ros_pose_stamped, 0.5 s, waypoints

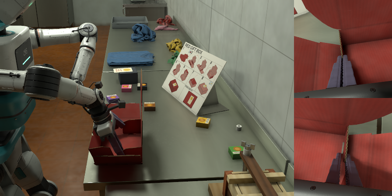R 504 -170 38, 37 -1 -93, -3 -100 0, 12. L 498 60 52, 73 -2 -68, -3 -100 0, 2. Base. Camera 541 -1266 750, 5 92 -40, 100 -6 -1
right_pose: {position: {x: 0.5037, y: -0.1703, z: 0.0381}, orientation: {x: 0.982, y: -0.013, z: 0.189, w: 0.003}}
right_gripper: {position: 0.0120}
left_pose: {position: {x: 0.4980, y: 0.0599, z: 0.0523}, orientation: {x: 0.916, y: -0.014, z: 0.400, w: 0.005}}
left_gripper: {position: 0.0024}
base: {forward: 0.0000, left: 0.0000, turn_left: 0.000}

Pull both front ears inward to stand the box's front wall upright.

right_pose: {position: {x: 0.4899, y: -0.1729, z: 0.1018}, orientation: {x: 0.991, y: -0.008, z: 0.133, w: -0.014}}
right_gripper: {position: 0.0090}
left_pose: {position: {x: 0.4981, y: 0.0599, z: 0.0512}, orientation: {x: 0.917, y: -0.016, z: 0.399, w: 0.006}}
left_gripper: {position: 0.0000}
